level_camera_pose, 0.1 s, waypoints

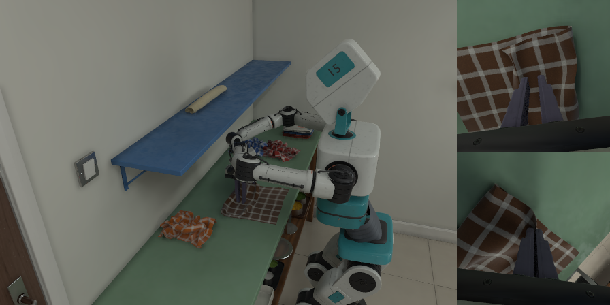R 90 951 1598, 36 93 10, 89 -38 25, 2. L 21 952 1428, 0 100 0, -93 0 37, 16. Base. Camera 999, -2 44 90, 100 4 0
R523738649536593510589462525002 L505738607500600500407500537016 B500500500

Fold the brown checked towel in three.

R523740650536593510589463525000 L505738607499600500407499536016
